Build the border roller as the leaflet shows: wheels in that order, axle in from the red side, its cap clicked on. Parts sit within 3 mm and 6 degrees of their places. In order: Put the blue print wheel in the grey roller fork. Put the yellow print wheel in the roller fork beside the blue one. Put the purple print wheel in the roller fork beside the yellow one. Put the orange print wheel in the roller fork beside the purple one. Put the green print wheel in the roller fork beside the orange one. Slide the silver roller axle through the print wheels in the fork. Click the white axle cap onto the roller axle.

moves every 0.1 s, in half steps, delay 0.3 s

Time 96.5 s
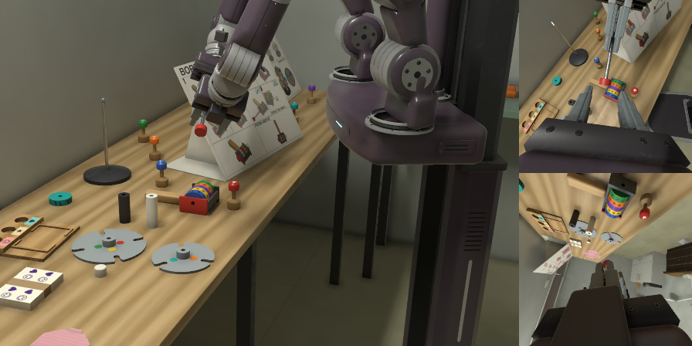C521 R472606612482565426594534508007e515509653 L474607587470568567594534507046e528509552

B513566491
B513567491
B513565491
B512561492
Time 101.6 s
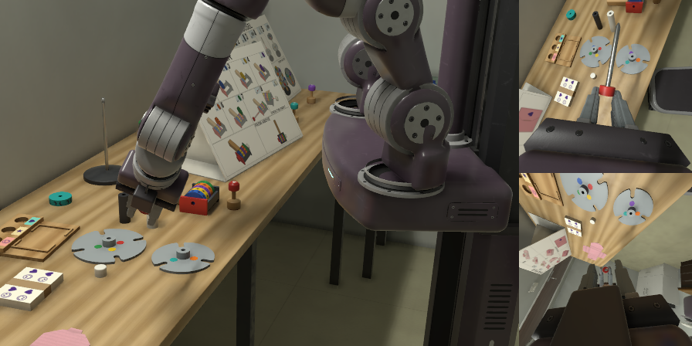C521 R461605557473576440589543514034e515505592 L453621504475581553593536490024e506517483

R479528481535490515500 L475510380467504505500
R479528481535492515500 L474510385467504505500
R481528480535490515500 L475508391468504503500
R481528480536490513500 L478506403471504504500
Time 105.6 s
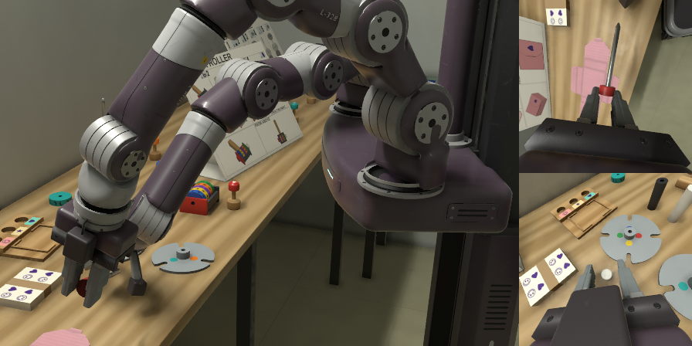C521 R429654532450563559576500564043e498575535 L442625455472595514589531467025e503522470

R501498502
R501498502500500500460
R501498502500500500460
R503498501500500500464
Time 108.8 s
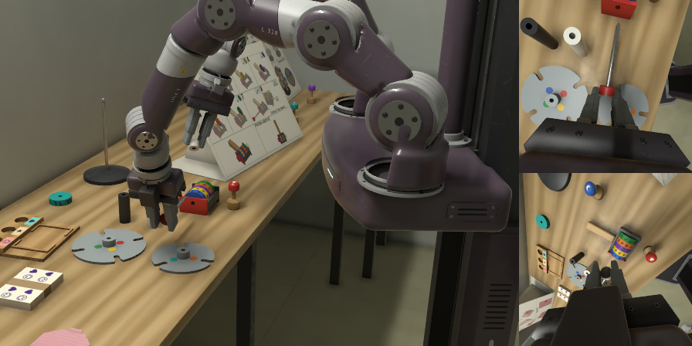C521 R468623612467594490590535527021e512505608 L458649564509594534596501473025e491540526

R522524541470522502500 L500498504
R514542529470520502500
R510556518469516504500
R508566509467514505500
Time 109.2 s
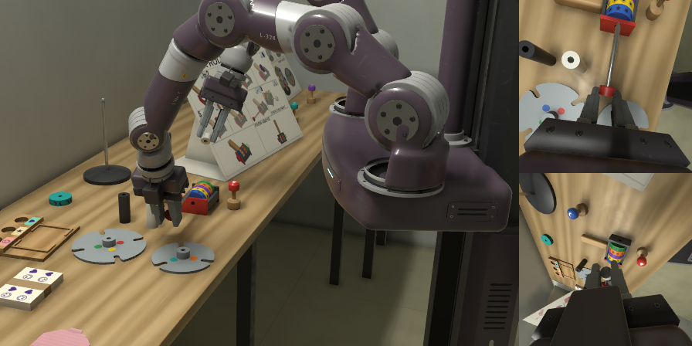C521 R473624622463590477592539506021e514507619 L458650569510593536596500473024e491542528

R507568506467510503500
R506566504467508503500
R505552502473508503500
R505536502480506504500
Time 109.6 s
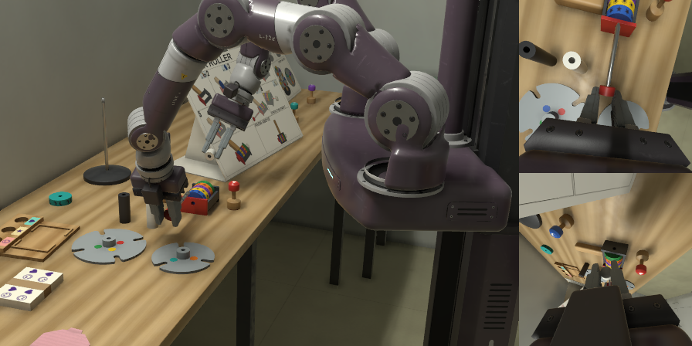C521 R475639626458581458591539484021e510525640 L458650569510593536596500473024e491543528

R504520500488502503500
R502508499
hold
hold
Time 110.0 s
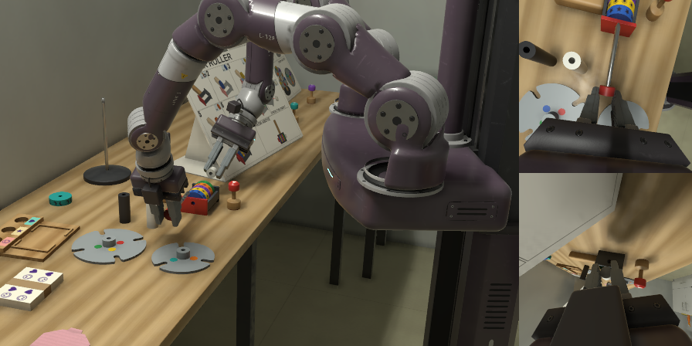C521 R476648627455572447589538475021e510539649 L458650569510593536596500473024e491543528

hold
hold
hold
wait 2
R502498495 L502498495
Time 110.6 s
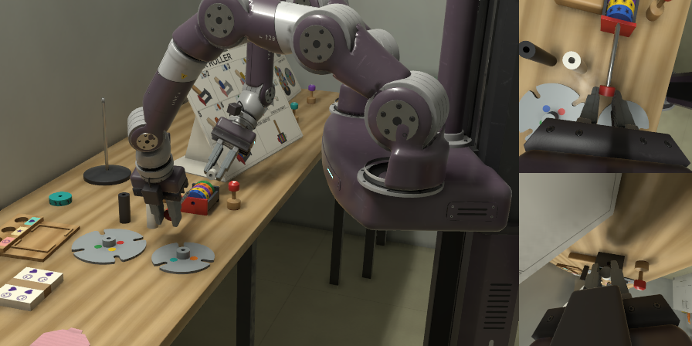C521 R476648627455572447589537475021e509539649 L458650569510593536596500473024e491543528

hold
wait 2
R498502494 L504506500498500501500
R493506490 L505514502494500502500
R491510484498498501500 L506522504493500503500
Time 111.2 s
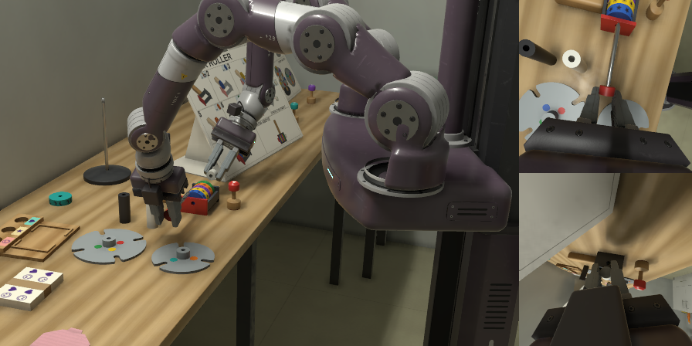C521 R476648627455572447589537475021e509539649 L458650569510593536596500473024e491543528

R491510484498496501500 L505524507493500503500
R493506488 L506522508
R496502491 L507514510
L507506510
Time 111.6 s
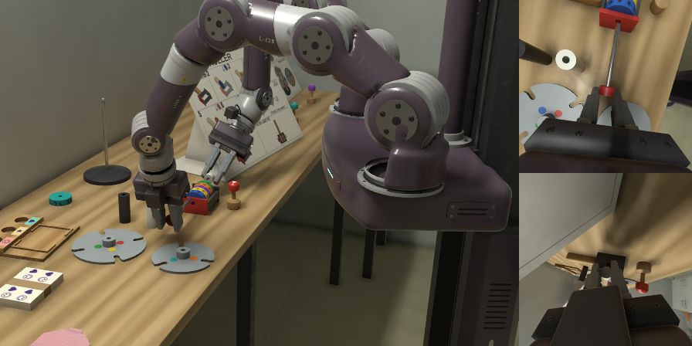C521 R474650624456571446590537476021e507542648 L459655570509594532596500473024e491545531

L506502513
L506498513
L505498511
L502496506
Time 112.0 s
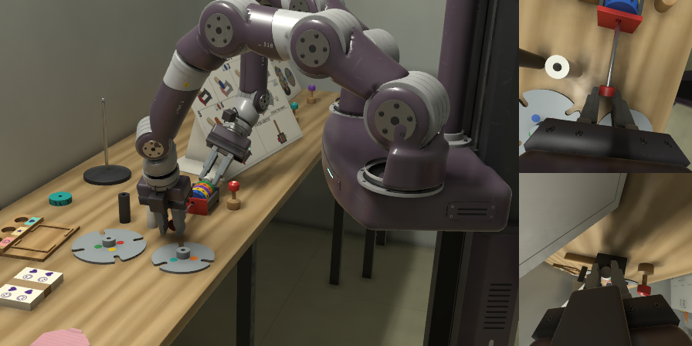C521 R473651623456571446590537476021e506542647 L460657572509595531596500473024e492547533

L503498501
hold
hold
L503496507
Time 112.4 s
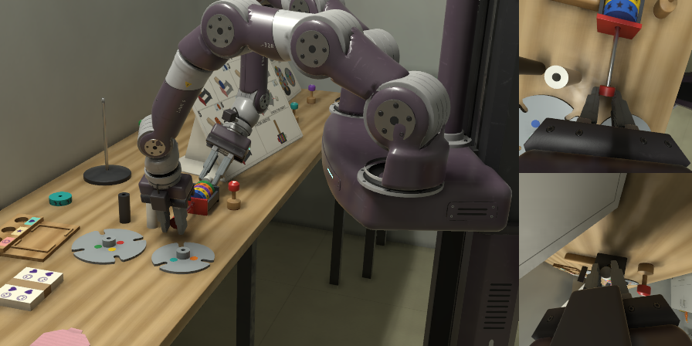C521 R473651623456571446590537476021e506542647 L460657574509595531596500473024e492548534

L508496518
L512496532
L513496540
L514496544500500500500
L513496546
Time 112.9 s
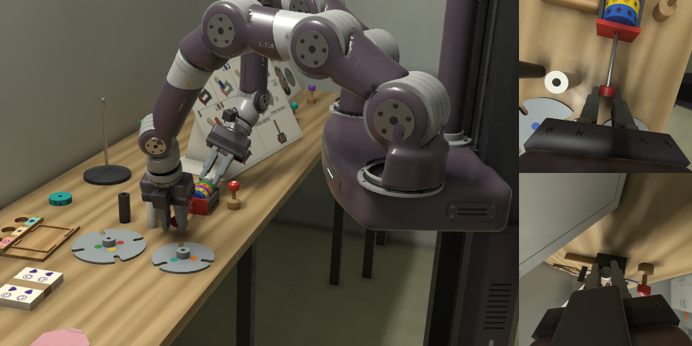C521 R473651623456571446590537476021e506542647 L461657577509595531596500473024e493548536

L513498545
L514498542
L513498536
L510500528
